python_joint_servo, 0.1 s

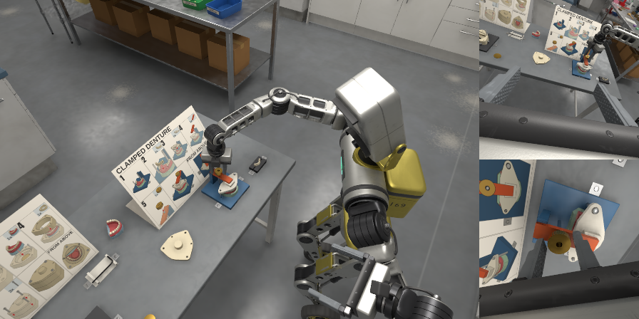R joints 94 12 -97 62 -84 87 134, 549 -63 112, 0 -1 -100, -100 -9 0, 41. L joints 135 130 -58 127 -45 93 -1, 180 384 388, 83 -42 -37, -42 -90 10, 110. Torso joints 420. Base. Camera 326 665 1087, 12 -63 -77, -98 -17 -1
right.servo_j([1.644, 0.214, -1.684, 1.077, -1.467, 1.521, 2.339])
right.gripper.move(0.041)
left.servo_j([2.362, 2.276, -1.018, 2.225, -0.785, 1.629, -0.025])
left.gripper.move(0.110)
torso.move(0.420)
base.move(0.000, 0.000, 0.000)

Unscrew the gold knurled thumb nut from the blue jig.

right.servo_j([1.646, 0.217, -1.689, 1.077, -1.457, 1.514, 2.723])
right.gripper.move(0.001)
